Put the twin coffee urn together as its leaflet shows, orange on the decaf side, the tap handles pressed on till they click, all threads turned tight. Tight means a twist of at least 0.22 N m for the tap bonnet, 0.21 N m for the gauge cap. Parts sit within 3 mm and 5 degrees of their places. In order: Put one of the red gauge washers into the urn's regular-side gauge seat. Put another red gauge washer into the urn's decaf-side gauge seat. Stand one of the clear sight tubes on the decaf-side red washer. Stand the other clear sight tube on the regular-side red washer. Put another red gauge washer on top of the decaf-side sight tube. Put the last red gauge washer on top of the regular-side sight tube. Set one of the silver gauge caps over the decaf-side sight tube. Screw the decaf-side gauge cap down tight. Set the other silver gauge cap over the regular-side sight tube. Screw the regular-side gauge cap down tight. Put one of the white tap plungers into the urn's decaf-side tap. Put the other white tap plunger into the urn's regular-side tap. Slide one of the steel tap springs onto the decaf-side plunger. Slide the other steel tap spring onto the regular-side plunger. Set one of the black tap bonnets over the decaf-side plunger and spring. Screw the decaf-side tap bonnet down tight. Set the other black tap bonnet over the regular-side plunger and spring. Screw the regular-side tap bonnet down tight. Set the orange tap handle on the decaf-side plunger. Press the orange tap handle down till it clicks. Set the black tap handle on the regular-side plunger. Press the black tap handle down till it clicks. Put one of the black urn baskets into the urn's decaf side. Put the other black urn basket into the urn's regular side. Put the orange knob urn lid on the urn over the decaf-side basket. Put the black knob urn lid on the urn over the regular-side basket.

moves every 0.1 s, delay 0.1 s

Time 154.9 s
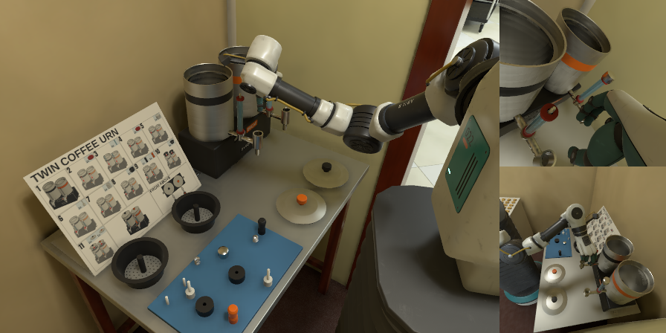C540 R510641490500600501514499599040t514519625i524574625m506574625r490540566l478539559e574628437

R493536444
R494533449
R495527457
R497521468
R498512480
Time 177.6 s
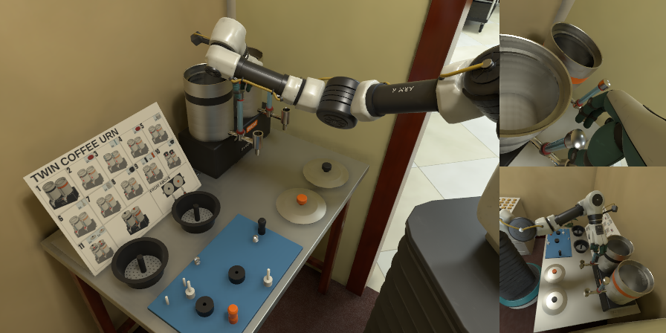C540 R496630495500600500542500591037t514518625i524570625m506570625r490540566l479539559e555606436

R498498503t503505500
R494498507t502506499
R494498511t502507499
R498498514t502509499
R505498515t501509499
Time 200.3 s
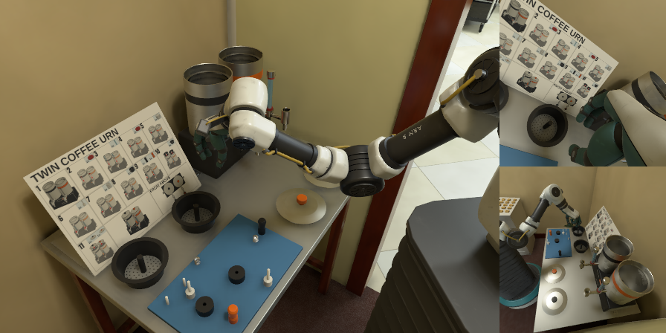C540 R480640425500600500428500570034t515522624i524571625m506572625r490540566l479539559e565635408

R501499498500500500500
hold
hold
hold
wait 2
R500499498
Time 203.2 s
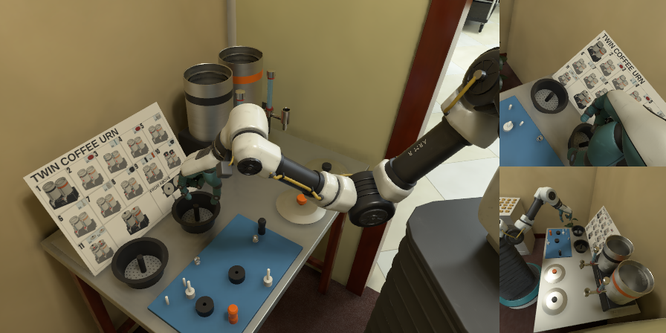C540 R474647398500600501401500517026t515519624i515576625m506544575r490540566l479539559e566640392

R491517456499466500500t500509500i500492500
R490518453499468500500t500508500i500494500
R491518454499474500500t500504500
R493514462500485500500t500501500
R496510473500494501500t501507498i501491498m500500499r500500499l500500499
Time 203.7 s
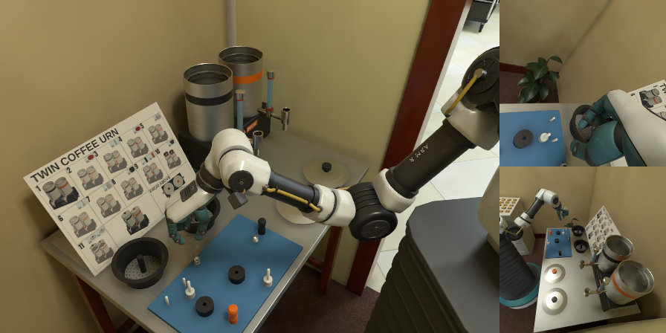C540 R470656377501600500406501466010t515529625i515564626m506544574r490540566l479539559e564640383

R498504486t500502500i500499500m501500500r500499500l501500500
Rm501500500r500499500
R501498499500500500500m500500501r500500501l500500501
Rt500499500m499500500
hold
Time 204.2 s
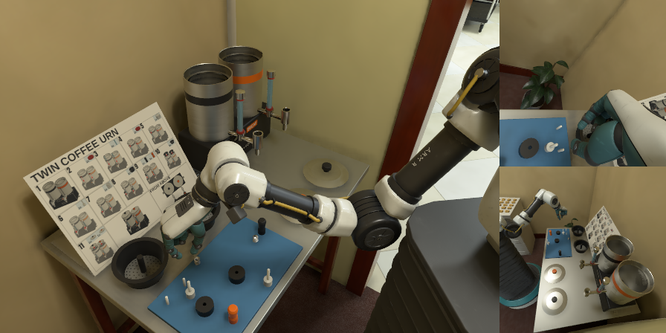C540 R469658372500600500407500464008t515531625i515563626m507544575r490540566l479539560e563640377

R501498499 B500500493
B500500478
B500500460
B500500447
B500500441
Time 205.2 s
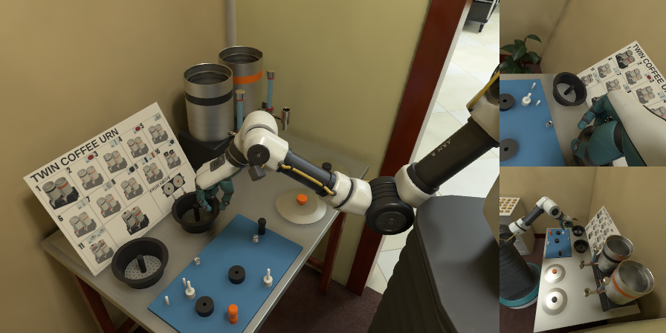C540 R482658405500600500401500488008t515531624i516563626m506544574r490540567l478539560e575640387

R500499499500500500500
hold
hold
hold
R498502493500498500500
R494506485500495500500
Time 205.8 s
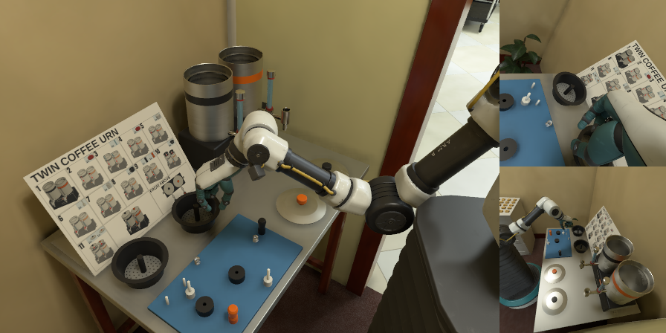C540 R481658405500600500401500488008t515531624i516563626m506544574r490540567l478539560e575640387

R489512475500489500500
R486517468500482500500
R484520464500475500500
R483520463500471501500
R483520463500469501500
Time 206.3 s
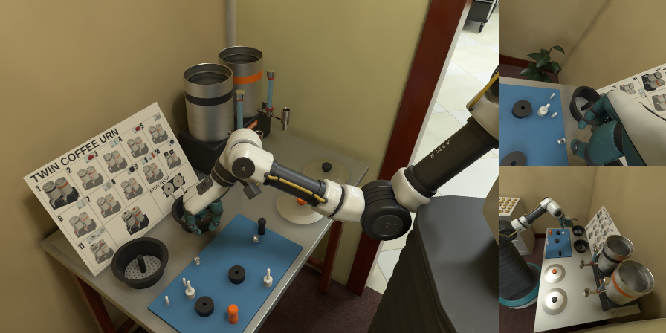C540 R475666392501600500408501461008t515531624i516563626m506544574r490540567l478539560e570638382

R483521463500470501500
R484523464500473500500
R485526468500477500500
R490524477500486500500
R496519488500494501500
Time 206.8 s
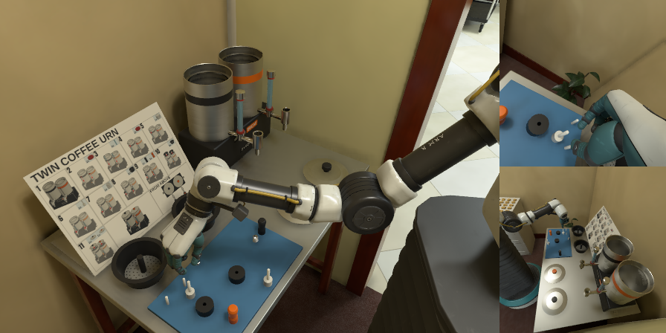C540 R467679375501600500434501425008t515531624i516563626m506544574r490540567l478539560e558629379

R500510496
hold
R501499499
hold
hold
hold
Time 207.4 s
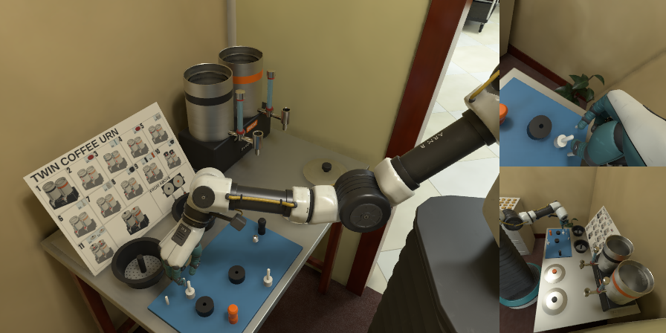C540 R466683374500600500436500423008t515531624i516563626m506544574r490540567l478539560e556627378

hold
R501498500
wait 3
R501506499
R501514499
R502519499
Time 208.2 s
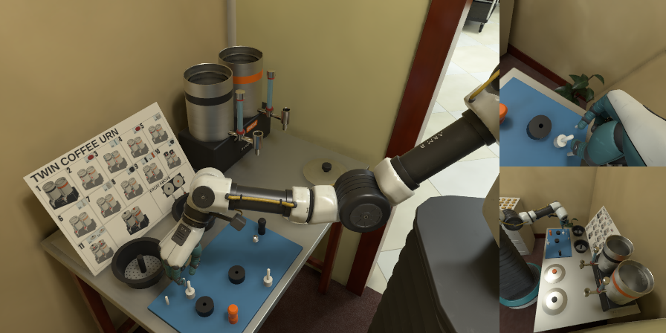C540 R466684374500600500436500423008t515531624i516563626m506544574r490540567l478539560e556627378

R501517500
R501511500
hold
hold
hold
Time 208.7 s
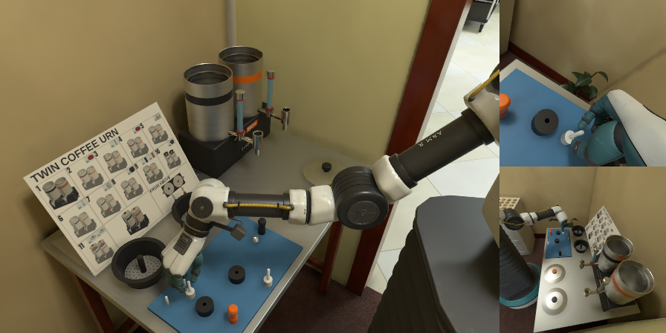C540 R466691374500600500436500423008t515531624i516563626m506544574r490540567l478539560e555626379

Rt500505500i500494500
hold
Ri501494500
Rt500504500i501494500
Rt500504500i501494500
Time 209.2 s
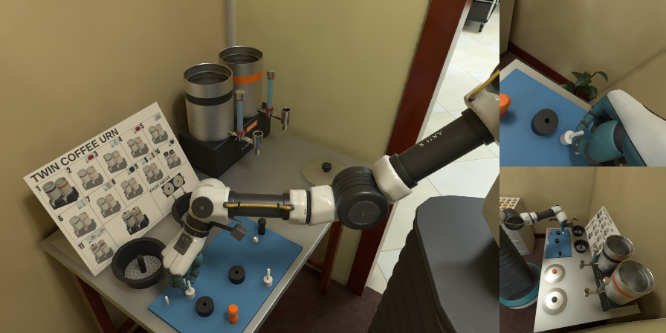C540 R466691374500600500436500423000t515535624i516557626m506544574r490540567l478539560e555626379

Rt500504500i501494499
Rt500503499r500500499l501500499
Rt501504498i501495498m501500497r500500497l501501498
Rl501500497
R501498499i500496498m500500497r500500497
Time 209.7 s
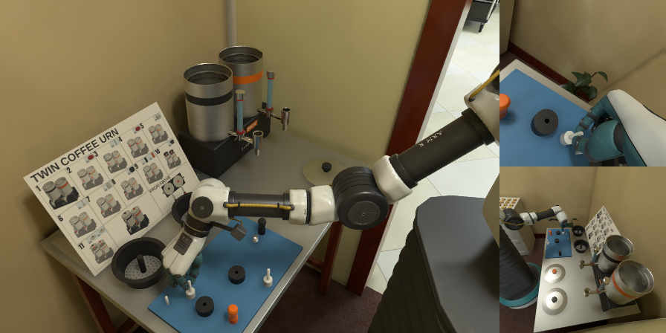C540 R466691374500600500436500423000t515536624i517554626m506544573r490540565l479539558e555626379

Rm500500497r500500497l500500498
hold
hold
R502491500m500500499r500501499l500501499
R504484502
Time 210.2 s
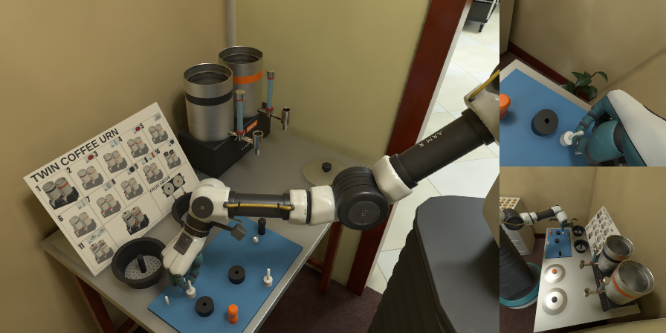C540 R466691374500600500436500423000t515536624i516554626m506544569r490540562l479539556e555626379

R511476510500502500500
R520472520500506500500
R530469531500511500500
R536468538500516500500
R540469544500522499500
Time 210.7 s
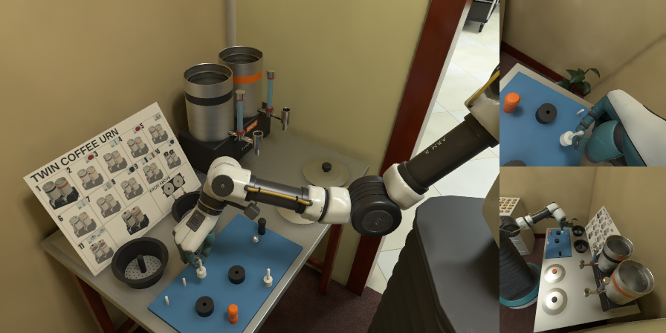C540 R475679383499600500429500430000t515536624i516554626m506544569r490541561l479540555e564634381

R541469547500526499500
R539472550499528499500
R536474554500530500500
R534476557500533499500
R531478558500534499500
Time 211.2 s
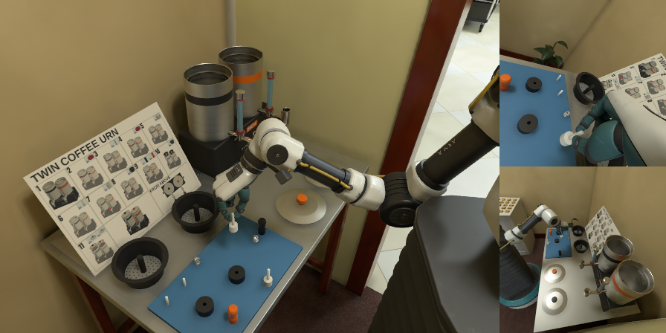C540 R491667405499600500407499464000t515536624i516554626m506544569r490541561l479540555e585643395

R528480558500534500500
R526481558500534500500
R524482557500534500500
R523483558500534500500
R522484559500534500500
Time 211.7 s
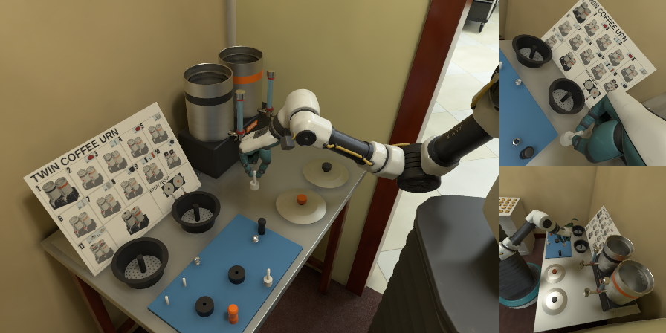C540 R506657437500600500403500526000t515536624i516554626m506544569r490541561l479540555e601640418

R522484560500534499500
R521484562500534499500
R521485563501534500500
R521485564501532500500
R521485564501530500500
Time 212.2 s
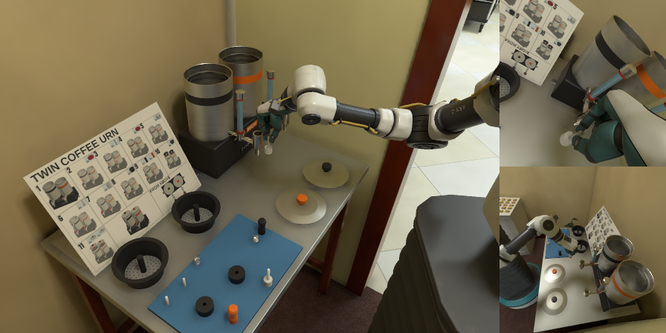C540 R516650468500600500432500574000t515536624i516554626m506544569r490541561l479540555e610625439

R521486565500528500500
R522487566500527500500
R521487565500523500500
R521489563501518499500
R518492556501511499500
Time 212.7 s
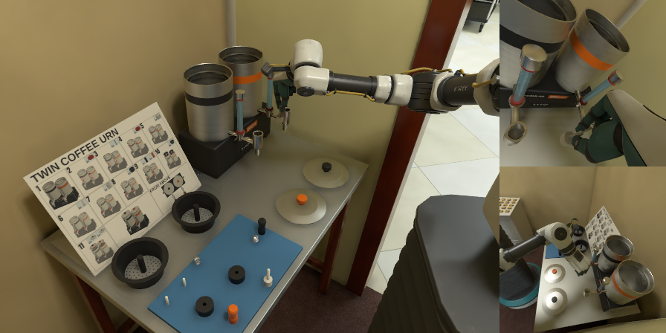C540 R527644500499600499470501595000t515536624i516554626m506544569r490541561l479540555e612609452

R516496547501505500500
R512500534
R508503521
R503503509
R501501502
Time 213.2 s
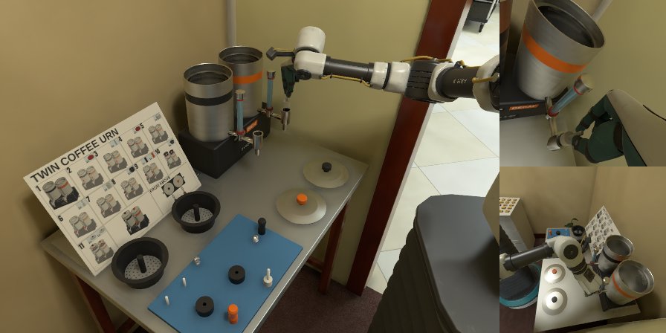C540 R533644519500600499477500597000t515536624i516554626m506544569r490541561l479540555e611603455

hold
hold
hold
R501499499
R501501499
R501504499
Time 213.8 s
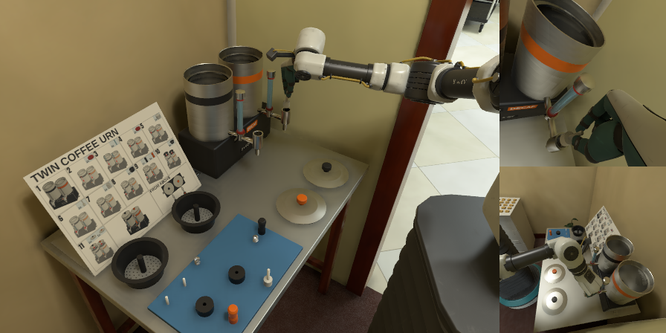C540 R533645519500600500477500597000t515536624i516554626m506544569r490541561l479540555e610604455

R501506498
R500506498t500504499m500500499
R500507498
R500510498
R500512498
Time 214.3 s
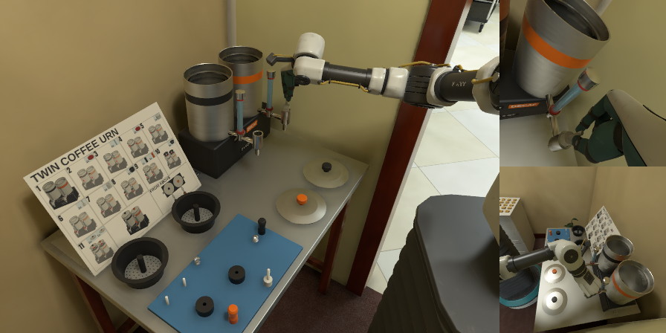C540 R533649519500600500477500597000t515536624i516554626m506544568r490541561l479540555e610606454

R500512498
R500511498
R501506499
hold
hold
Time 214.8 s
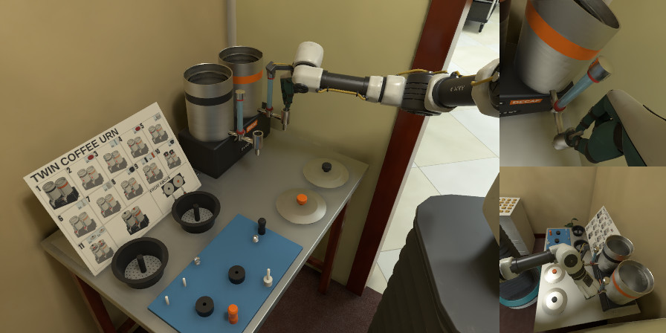C540 R533654519500600500477500597000t515536624i516554626m506544568r490541561l479540555e609610452

Rt500503499i501497499
Rt500501500i500499500
Rt500499500i500501500
Rt500497500i499503500
Rt500495500i499505500
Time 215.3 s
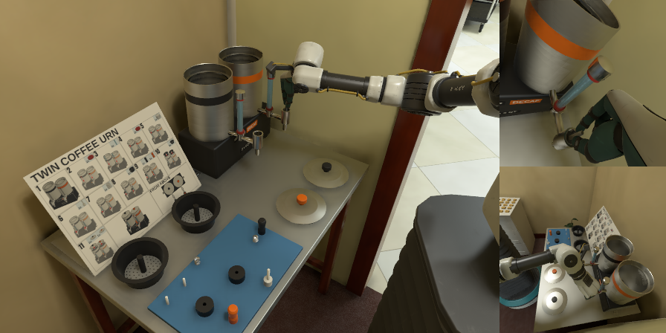C540 R533654519500600500477500597000t515535624i516555626m506544568r490541561l479540555e609609452

Rt500491500i499511499m500500502r500500502l500500502
Rt500495500i499509500m500499504
Ri499506500
Rm500499503r500500502l500500502
Rm500500502
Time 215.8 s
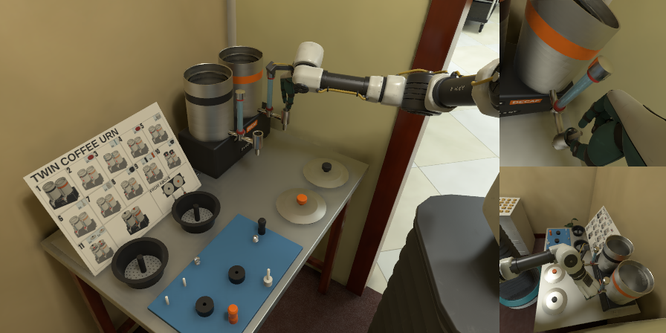C540 R533654519500600500477500597011t515528624i515566626m507543572r490541564l478540558e609609452

Rr500500502
Rm500501502l500499501
R500496499r500499501
R500488499
R500478497
R497469490500497500500
R494467479500494500500
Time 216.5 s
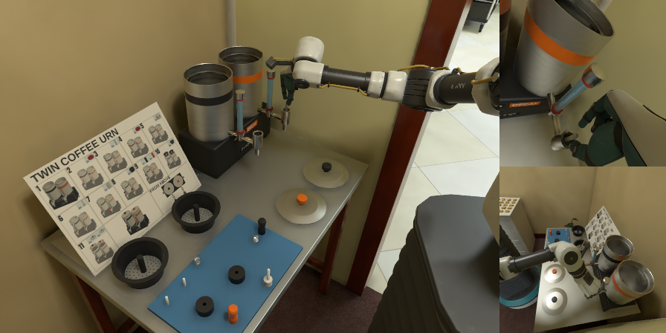C540 R533649519500600500477500597011t515528624i515566626m507544574r490540566l478539559e609607453

R486477461500485500500
R480492446500477499500
R477506438500470499500
R477513438499466500500
R479517442499465500500
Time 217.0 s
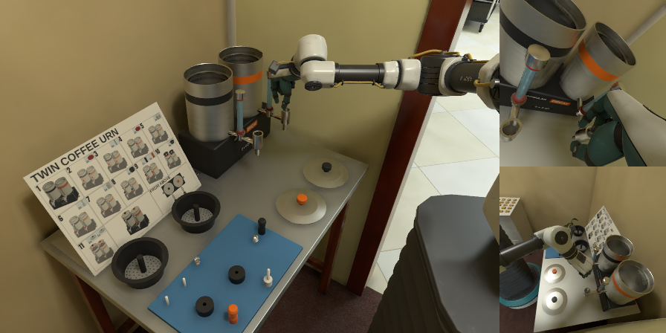C540 R525644497500600501446499584011t515528624i515566626m507544574r490540566l478539559e617599457

R481518446499464500500
R483517448499465501500
R486516449499464501500
R488515450500464501500
R490514451500464500500
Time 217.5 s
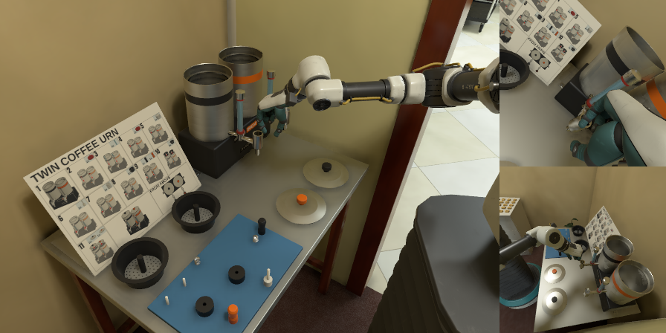C540 R517653472500600500408500539011t515528624i515566626m507544574r490540566l478539559e620606454

R491513452500465500500
R492513451499465500500
R494513451499465500500
R495513451500464500500
R497512450500464500500
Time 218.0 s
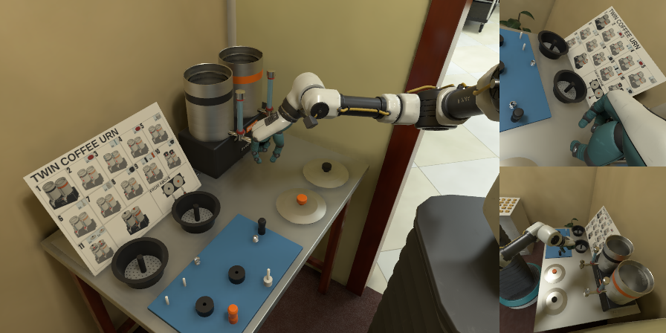C540 R513660448500600500402500481011t515528624i515566626m507544574r490540566l478539559e616617446

R497512449500465500500
R498513447500464500500
R499513445500464500500
R501514442500465500500
R501515438500465500500
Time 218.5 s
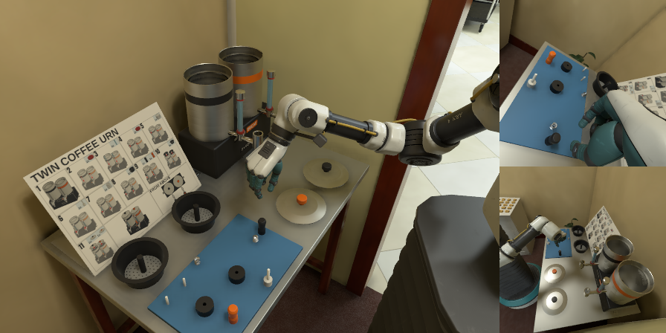C540 R512667423500600500430500429011t515528624i515566626m507544574r490540566l478539559e606632432

R501517434500466500500
R501518432500469500500
R502521434500477499500
R502522441500486499500
R502521456
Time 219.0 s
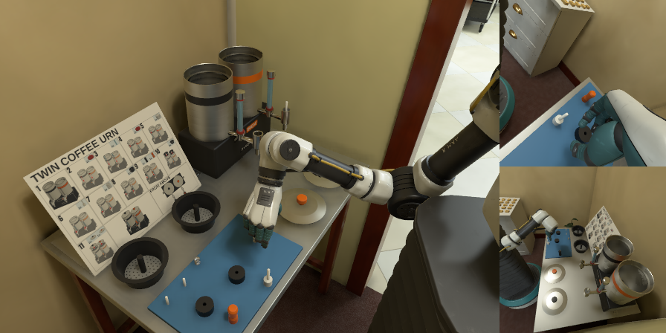C540 R513677392500600500471500404011t515528624i515566626m507544574r490540566l478539559e592644401

R502517473500498500500
R501510488
hold
hold
hold
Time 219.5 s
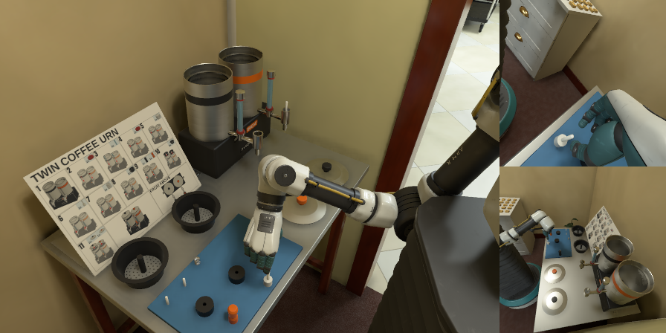C540 R513683382500600500475500403011t515528624i515566626m507544574r490540566l478539559e591646387

hold
R500506498
R500514499
R501519499
R501518499
R501511499
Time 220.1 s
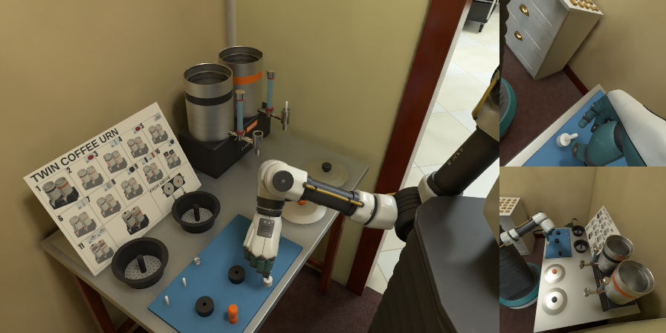C540 R513687382500600500475500403011t515528624i515566626m507544574r490540566l478539559e591646386

R500504499
hold
hold
hold
Rt500504500i501494500
hold
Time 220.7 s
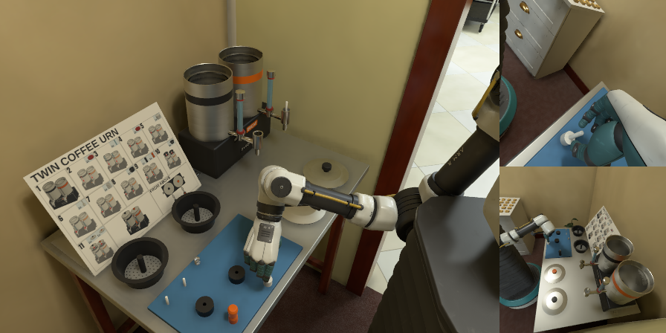C540 R513691382500600500475500403011t515528624i515566626m507544574r490540566l478539559e592646386

Rt500504500i501494500
Rt500504500i500494500
Ri500494500
Rt500503500i501494500
Rt500504500i501494499
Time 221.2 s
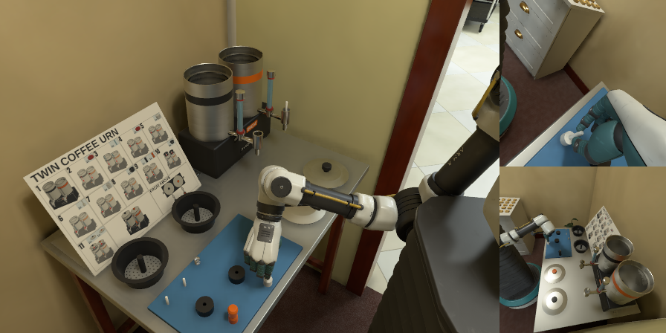C540 R513691382500600500475500403001t515534624i516556626m507544574r490540566l478539559e592646386

hold
Rt500502499m500500499
Rt501503498i501495498m500500497r500501498l501500498
Rt501505498i501494498r500500497
Rm500500497l501500497
